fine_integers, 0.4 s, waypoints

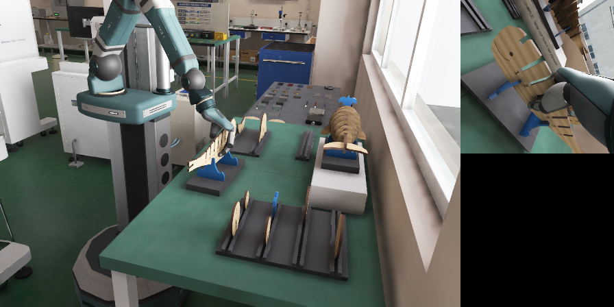R 158 532 88, 28 -1 -96, -20 98 -7, 1, tips 15 38 125, 21 55 126, 4 54 125. Base. Camera 1103 1009 541, -83 -39 -40, -43 90 3
15754,53180,8759,-2940,28468,-549,137,1531,3824,12508,2064,5546,12575,367,5376,12526,0,0,0

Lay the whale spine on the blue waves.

15754,53180,7959,-2961,28493,-628,0,1469,4823,12204,2119,5033,12412,408,4927,12302,-9,0,4
